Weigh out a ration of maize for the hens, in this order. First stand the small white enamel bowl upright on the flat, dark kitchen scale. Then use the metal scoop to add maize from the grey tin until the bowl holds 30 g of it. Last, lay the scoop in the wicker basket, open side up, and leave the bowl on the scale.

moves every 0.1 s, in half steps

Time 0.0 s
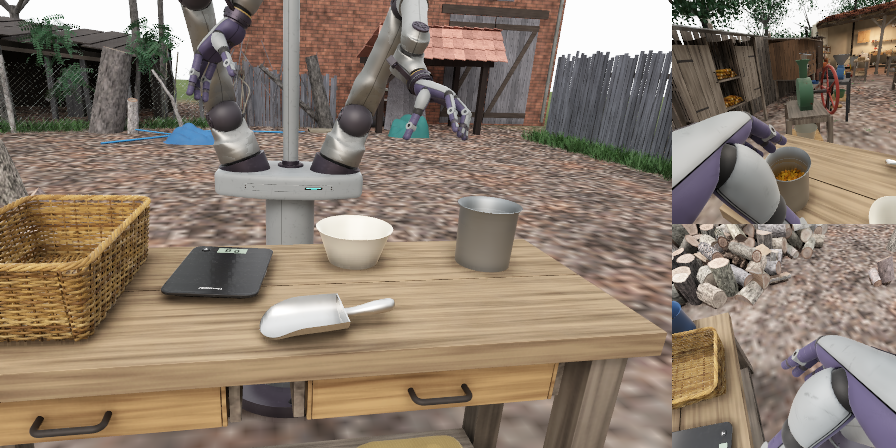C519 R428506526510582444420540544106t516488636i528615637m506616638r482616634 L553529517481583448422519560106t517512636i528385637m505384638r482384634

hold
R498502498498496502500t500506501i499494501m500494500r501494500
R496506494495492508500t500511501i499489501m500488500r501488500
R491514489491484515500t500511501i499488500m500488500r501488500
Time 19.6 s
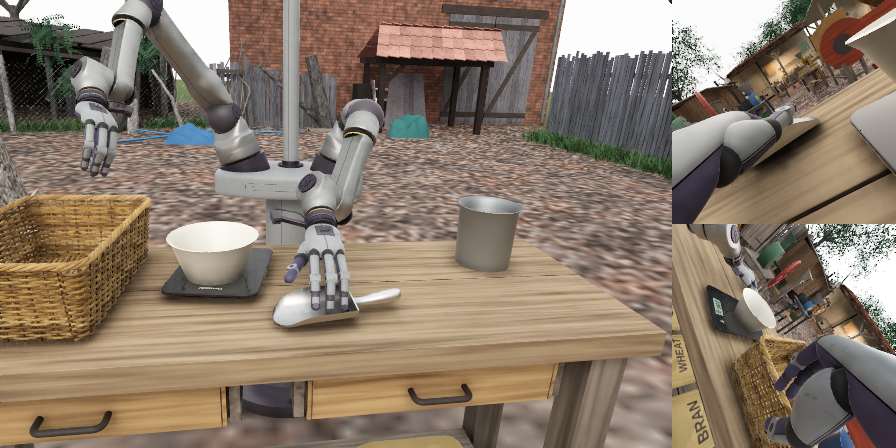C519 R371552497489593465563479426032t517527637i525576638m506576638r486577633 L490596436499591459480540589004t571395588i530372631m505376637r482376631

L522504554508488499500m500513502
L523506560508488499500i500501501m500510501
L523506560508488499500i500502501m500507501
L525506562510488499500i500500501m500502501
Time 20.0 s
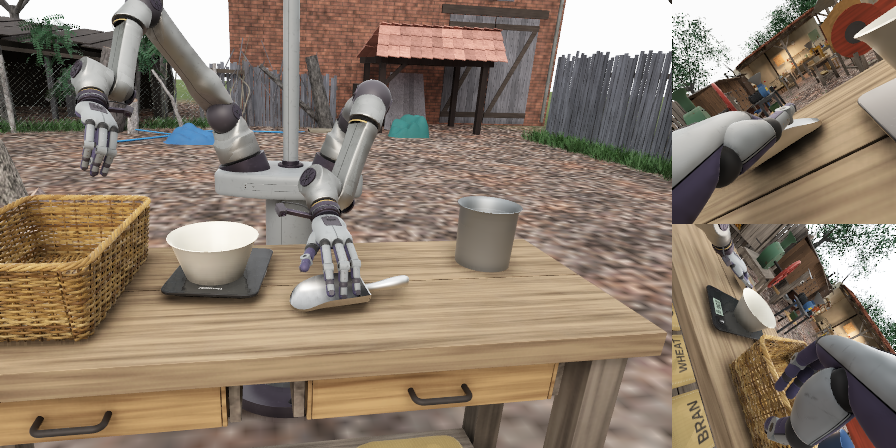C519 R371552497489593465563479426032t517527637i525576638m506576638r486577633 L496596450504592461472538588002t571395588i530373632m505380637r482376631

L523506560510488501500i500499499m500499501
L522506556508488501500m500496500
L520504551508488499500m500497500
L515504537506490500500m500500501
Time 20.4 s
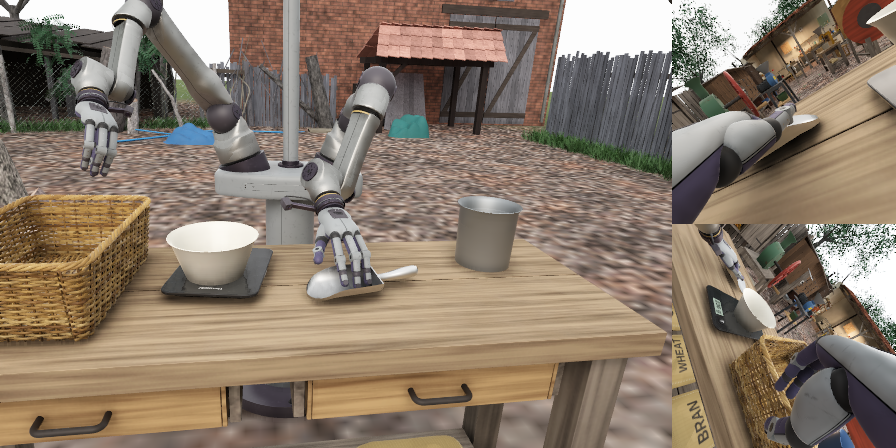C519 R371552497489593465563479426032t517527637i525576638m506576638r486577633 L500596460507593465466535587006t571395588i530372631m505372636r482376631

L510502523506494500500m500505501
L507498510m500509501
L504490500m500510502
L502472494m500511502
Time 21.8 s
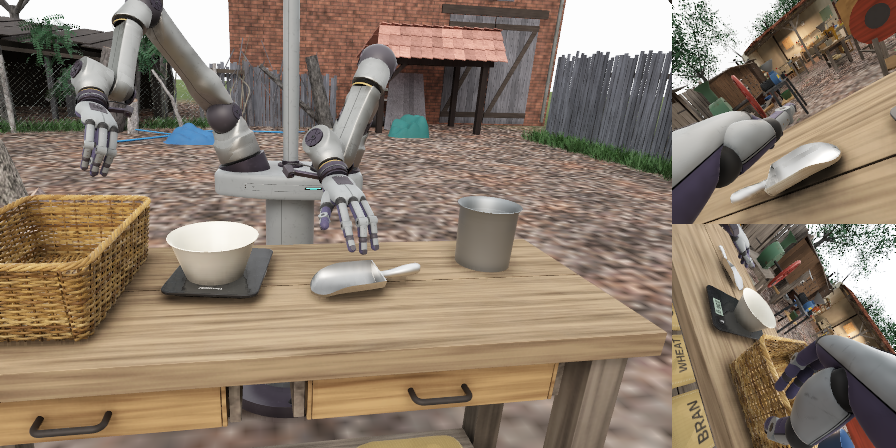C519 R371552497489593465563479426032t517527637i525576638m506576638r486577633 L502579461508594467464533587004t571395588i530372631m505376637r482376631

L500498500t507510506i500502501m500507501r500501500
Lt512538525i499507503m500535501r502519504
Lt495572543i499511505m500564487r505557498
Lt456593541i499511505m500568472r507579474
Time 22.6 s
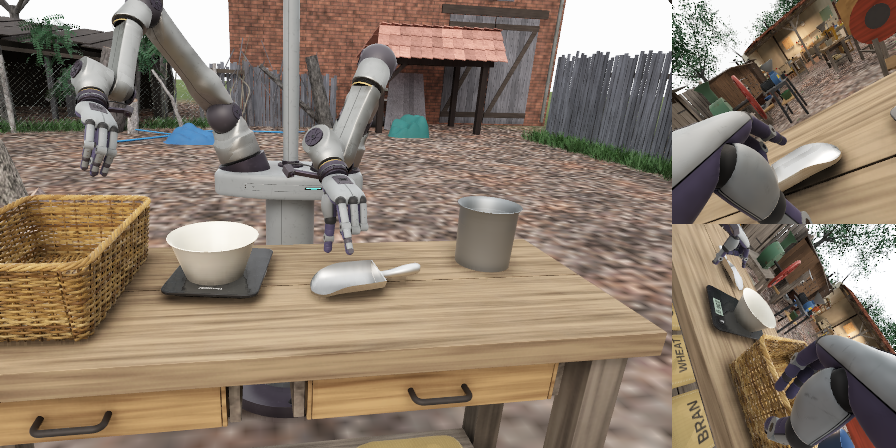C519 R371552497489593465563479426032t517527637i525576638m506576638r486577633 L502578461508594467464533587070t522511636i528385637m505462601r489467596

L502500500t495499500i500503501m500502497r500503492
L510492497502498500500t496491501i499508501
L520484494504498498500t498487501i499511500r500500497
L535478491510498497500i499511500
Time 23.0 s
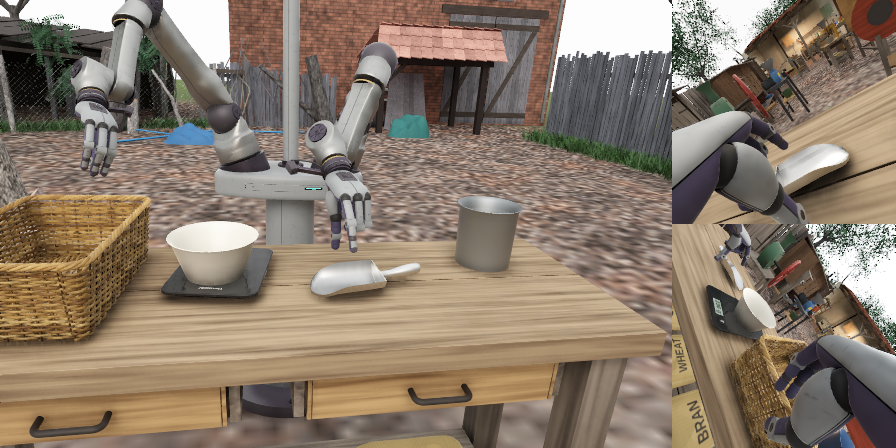C519 R371552497489593465563479426032t517527637i525576638m505576638r486577633 L505576460509595470463531587056t517502637i527396638m506463599r489469588

L553478488516496497500i499510499
L569482485518498501500i499512492
L579490484520502502500t500497498i499512486
L577500484518504505500t500493497i499513478
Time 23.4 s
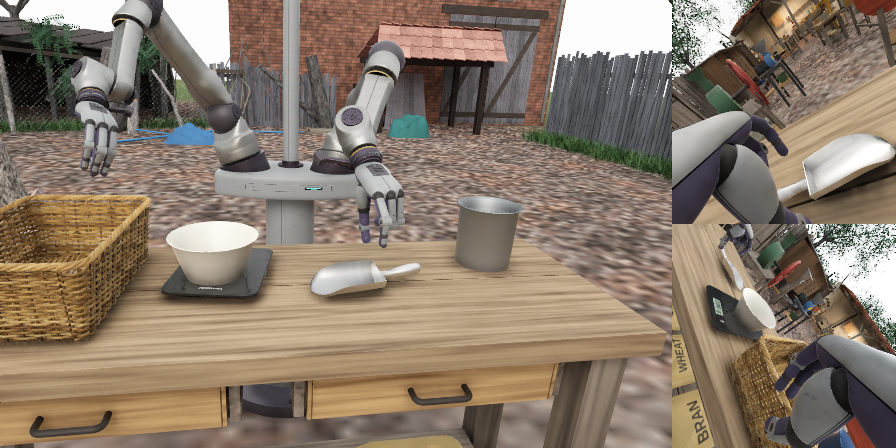C519 R371552497489593465563479426032t517527637i525576638m506576638r486577633 L521573457508598484462518591042t517496637i526411628m506464599r489469588

L563508487512504505500t501490490i500512483
L545508491506504504500t500486481i499511491
L527504492504504504500t500488482i499510497
L514500495t499490487i499510499
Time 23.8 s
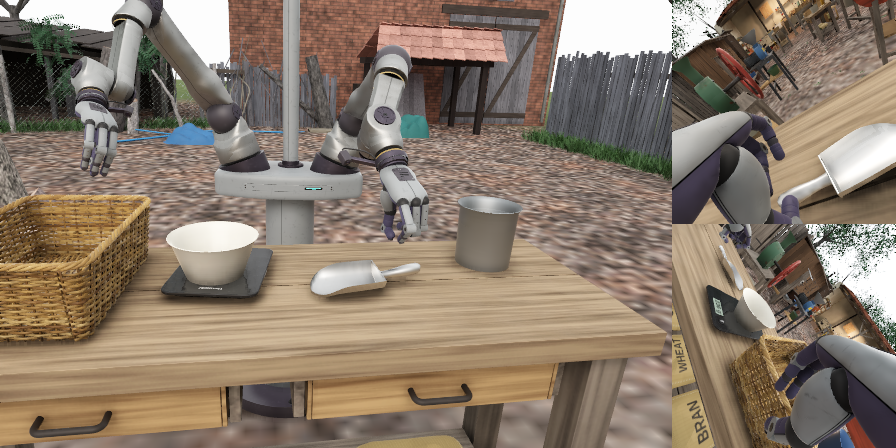C519 R371552497489593465563479426032t517527637i525576638m506576638r486577633 L529575456504599489465511593018t517479618i525426614m505464599r489469588

Lt500492494i499512500
Lt500490497i500505500
Lt500489498i499505500
Lt500490499i500502500
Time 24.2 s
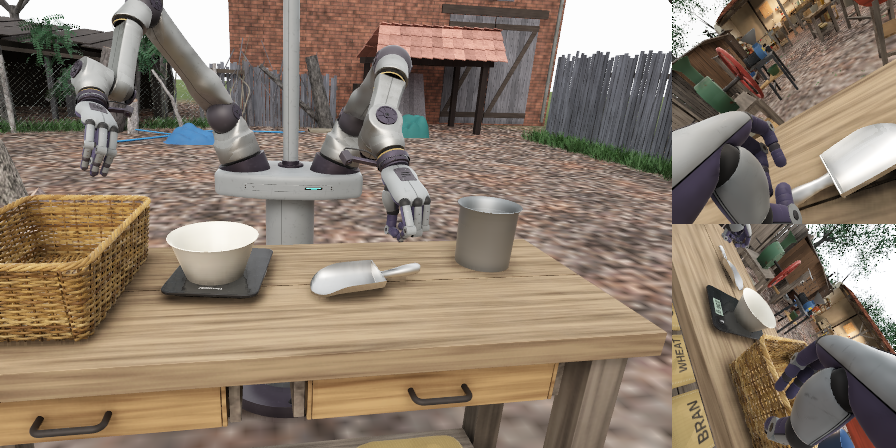C519 R371552497489593465563479426032t517527637i525576638m506576638r486577633 L529575456504599489465512593001t517467613i524435614m506464599r489469588

Lt500500499i500503499
Lt501498497i500508495m500502496r500501496
Lt500501500i500500501m500500499r500500501
Lt500497501i500498502m500500501r500500501
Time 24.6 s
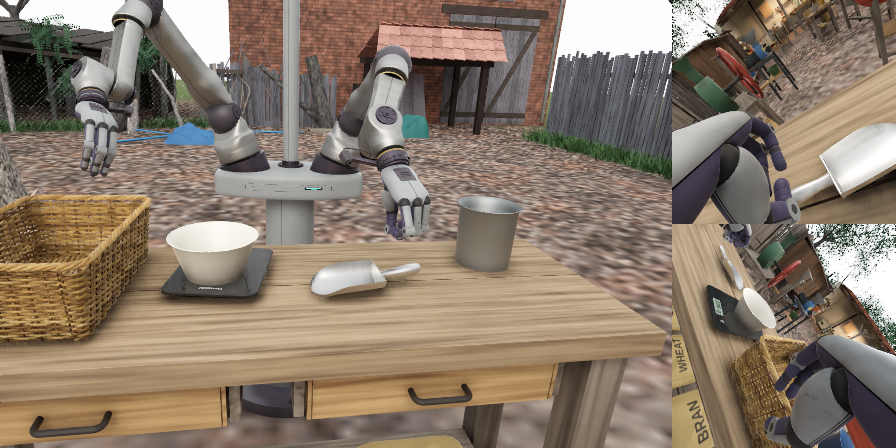C519 R371552497489593465563479426032t517527637i525576638m505576638r486577633 L529575456504599489465512593000t518465612i524439613m505464597r489470587

Lt506499509m500501505r500500506
Lt507498510m500493511r500499507
Lt505500510i500499500m500492511r500499506
Lt501502509m500492511r500499506
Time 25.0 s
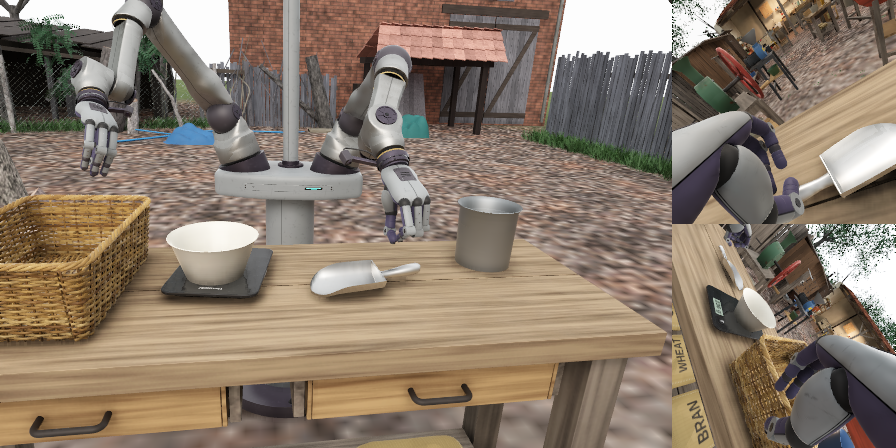C519 R371552497489593465563479426032t517527637i525576638m505576638r486577633 L529575456504599489465512593000t524464624i524436614m505458609r489469595

Lt499503508m500491510r500500505
Lt498503506m500490510r500500505
Lt498503505m500489509r500499505
Lt498504504m500488509r500499505
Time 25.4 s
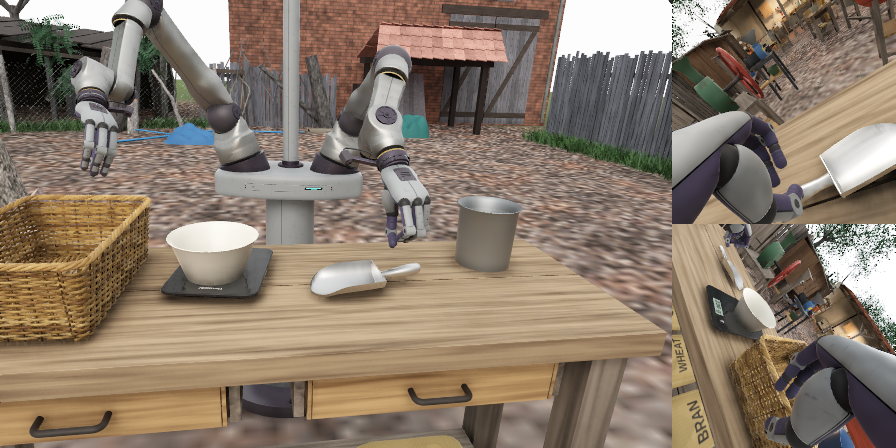C519 R371552497489593465563479426032t517527637i525576638m505576638r486577633 L529575456504599489465512593011t522468632i524436614m505445621r489468601

Lt498504503m500488508r500499505
Lt498502502m500489507r500499505
Lt497501501m500492506r500499505
Lt497503502m500494505
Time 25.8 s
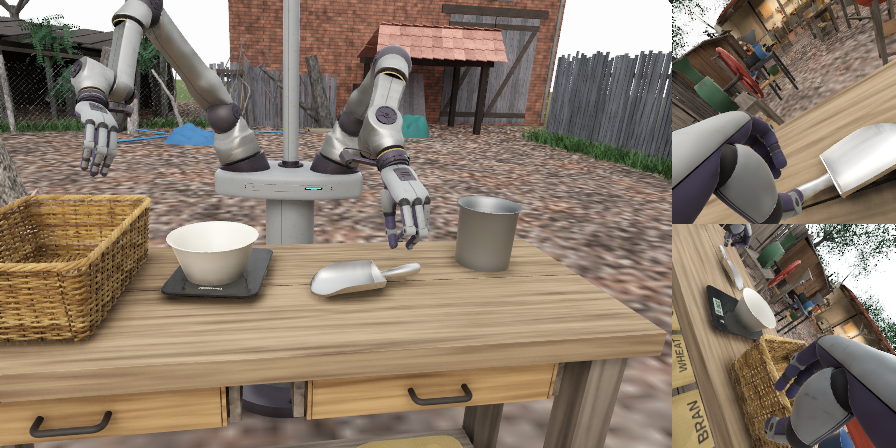C519 R371552497489593465563479426032t517527637i525576638m506576638r486577633 L529575456504599489465512593020t519471635i524436614m506433630r489467607

Lt497504502m500495504
Lm500498503
Lm500495504
Lm500495504
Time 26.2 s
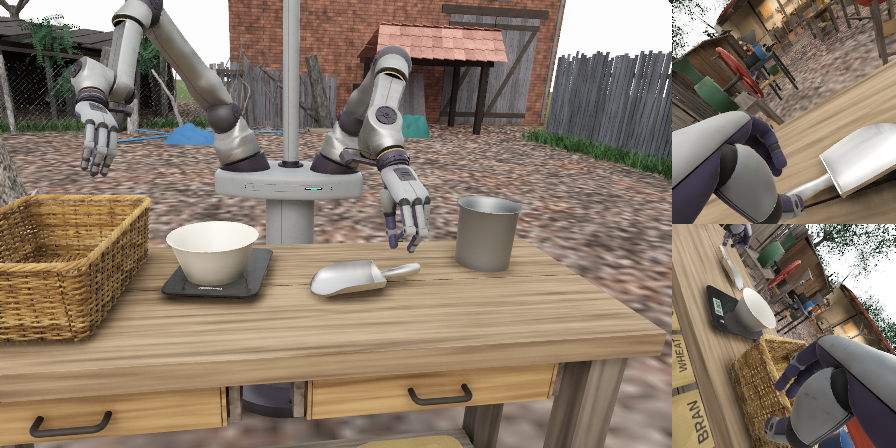C519 R371552497489593465563479426032t517527637i525576638m506576638r486577633 L529575456504599489465512593026t516475637i524436614m506428635r489467609

Lm500495503
hold
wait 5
L500508500
L500518500
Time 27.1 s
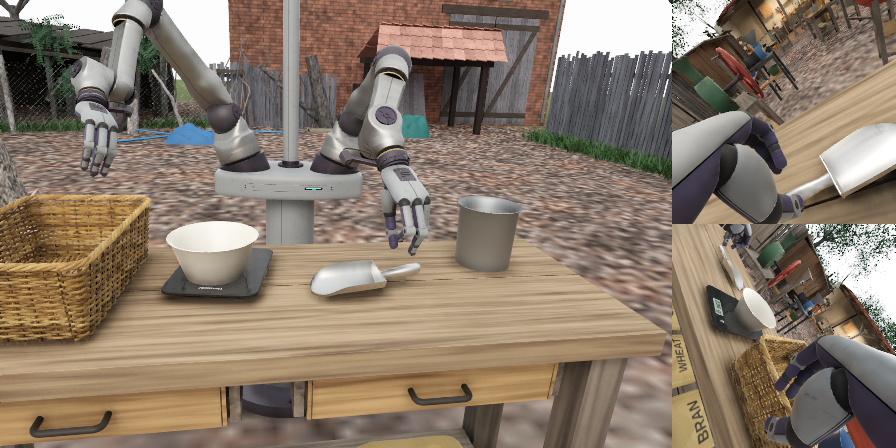C519 R371552497489593465563479426032t517527637i525576638m505576638r486577633 L529575455504599489465512593029t516475637i524436614m505423638r489467609

L502530498500502500500
L502538496
L502544496500502500500
L502544498
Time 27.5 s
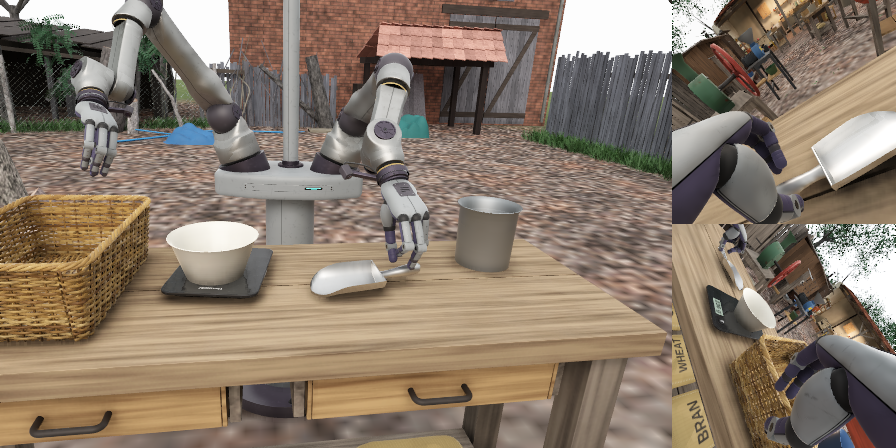C519 R371552497489593465563479426032t517527637i525576638m505576638r486577633 L529582455504599489466512593029t516475637i524436614m505423638r489467609

L502538498
L500528498
L500518498
L500512500
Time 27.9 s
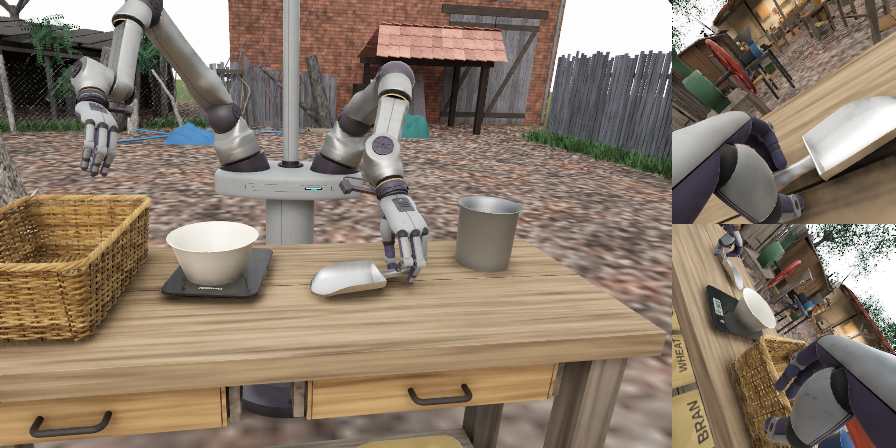C519 R371552497489593465563479426032t517527637i525576638m505576638r486577633 L530589455504599489466512593029t516475637i524436614m505423638r489467609

L500508500
Lt501500499
hold
hold
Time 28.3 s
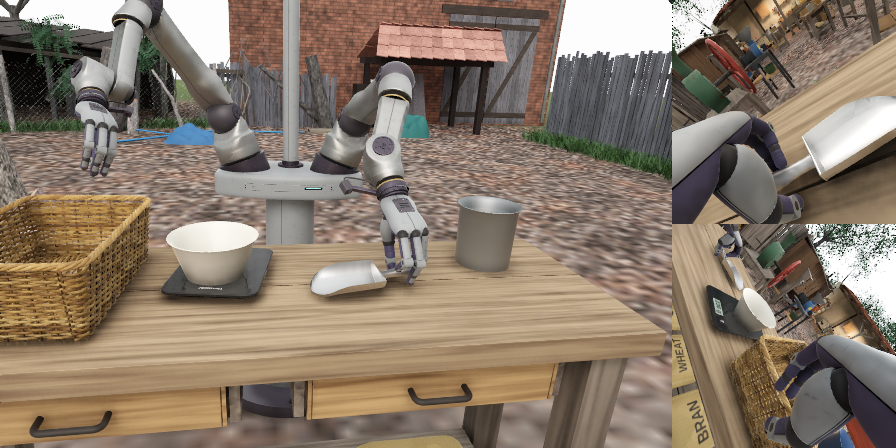C519 R371552497489593465563479426032t517527637i525576638m505576638r486577633 L530589455504599489466512593029t516475636i524436614m506423638r489467609

hold
Lt501500501
L500504500t501499501
L498498500t502498502
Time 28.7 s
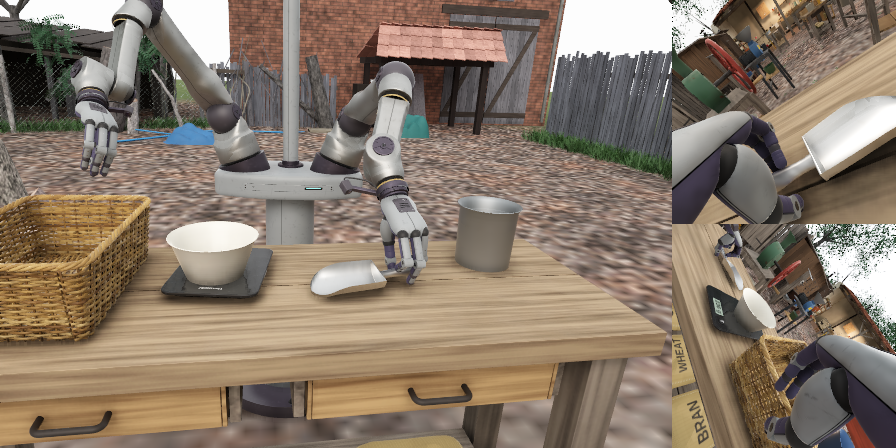C519 R371552497489593465563479426032t517527637i525576638m506576638r486577633 L530589455504599489466512593029t517475637i524436614m506423638r489467609

L498492502t501497501
L498492500t501499501
Lt499501500
Lt499502499
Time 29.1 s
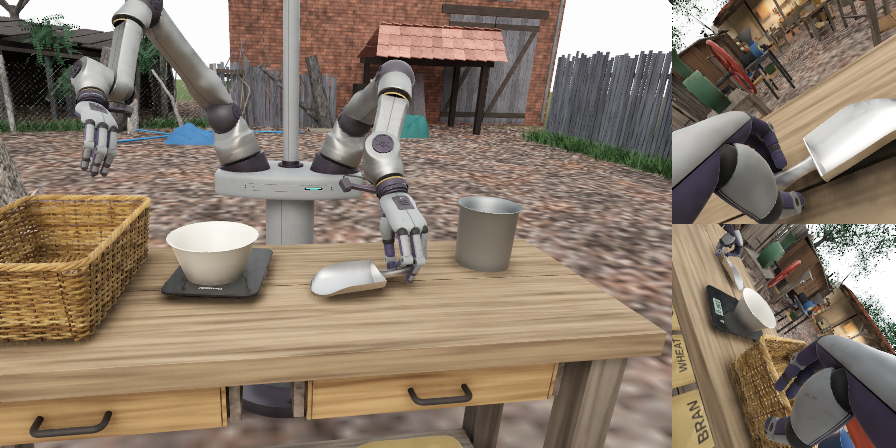C519 R371552497489593465563479426032t517527637i525576638m505576638r486577633 L529588455504599489466512593027t518473638i524436614m506423638r489467609

hold
Lt499489499m500507500
Lt501476496m500508500
Lt503469491m500508500
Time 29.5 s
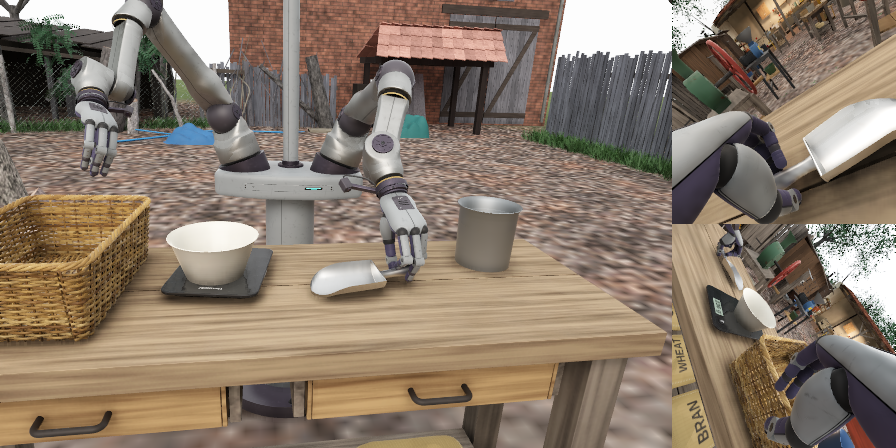C519 R371552497489593465563479426032t517527637i525576638m505576638r486577633 L529588455504599489466512593015t517464636i524436614m506429638r489467609

Lt505469488
Lt506467482m500509498
Lt505468480m500512497
Lt504469481i500505498
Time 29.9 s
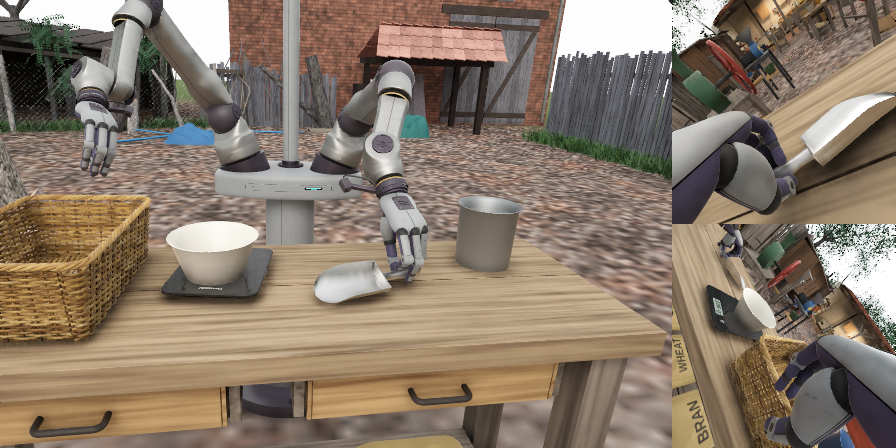C519 R371552497489593465563479426032t517527637i525576638m506576638r486577633 L529588455504599489466512593008t520452633i525430616m506426641r489467609

Lt502471482i499507497
Lt501472483i499508497
Li499509497
hold
hold
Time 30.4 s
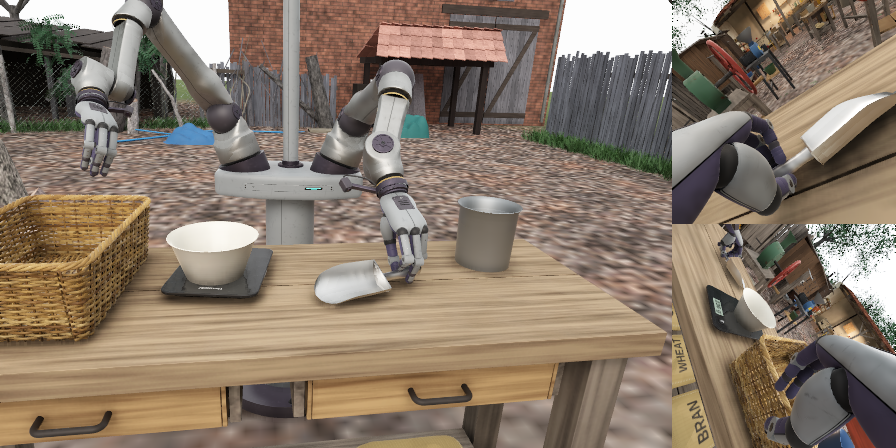C519 R371552497489593465563479426032t517527637i525576638m506576638r486577633 L529588455504599489466512593008t519452633i525429616m506426641r489467609

Lt503472483r500497504
hold
Lt502472483
hold
Lt501472483
hold
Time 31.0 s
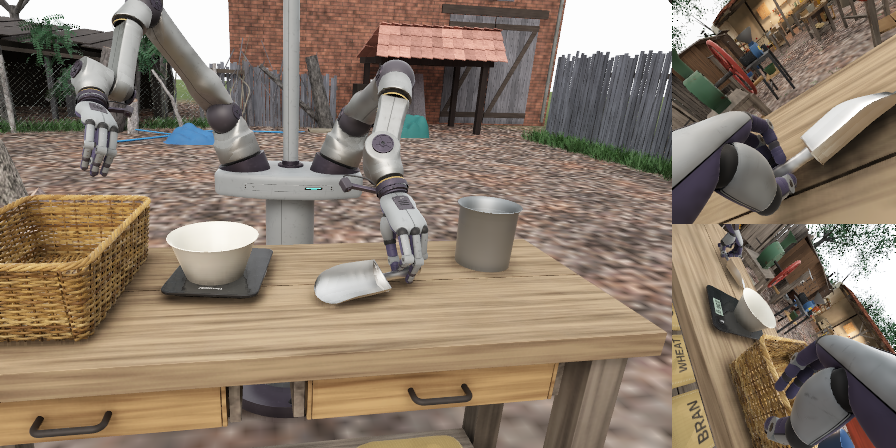C519 R371552497489593465563479426032t517527637i525576638m505576638r486577633 L529588455504599489466512593008t519452633i525429616m506426641r489464613

hold
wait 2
L498492502
L498482504
L499470508
